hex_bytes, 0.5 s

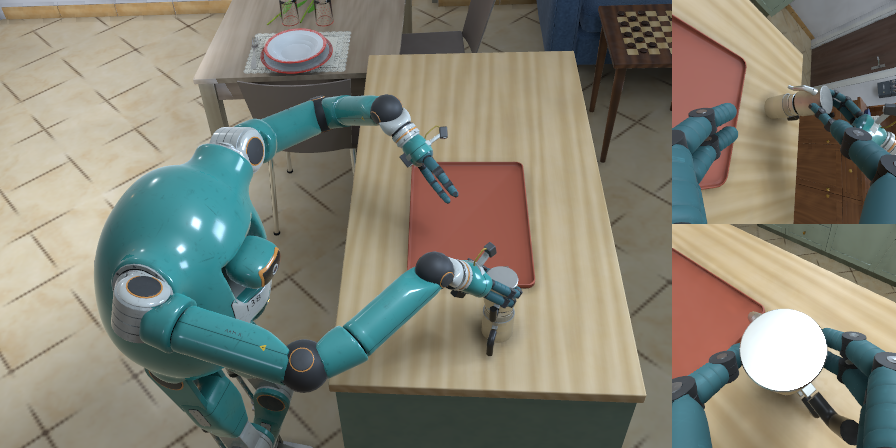R 231 1249 1050, 62 68 40, 55 -1 -83, 61, tips 0 -40 145, 12 38 146, -12 38 146. L 150 1184 1268, 56 54 -63, -2 -75 -66, 83, tips 0 51 145, 12 -49 147, -12 -50 147. Base. Camera 1415, -6 70 71, 100 9 0

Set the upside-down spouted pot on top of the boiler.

7057FB8EB800800800A28800800800800800800800800800800800800800800800569800800800800800800800800800800800800
